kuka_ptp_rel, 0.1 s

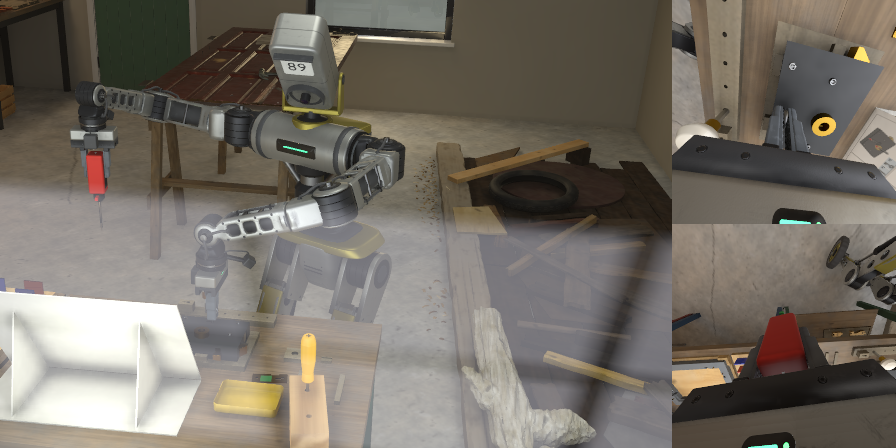R joints 93 92 -73 104 -85 109 159, 329 -480 269, 0 0 -100, -56 83 0, 42. L joints 89 13 -108 84 91 -72 6, 454 16 70, 0 -1 -100, 90 43 0, 5. Torso joints 403. Base. Camera 1733 1149 1027, -78 -49 -39, -55 84 3

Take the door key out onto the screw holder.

R: GRIP(31.6)
L: PTP_REL {A1 0.19, A2 0.07, A3 0.15, A4 0.15, A5 0.12, A6 -0.20, A7 0.03}
L: GRIP(0.0)
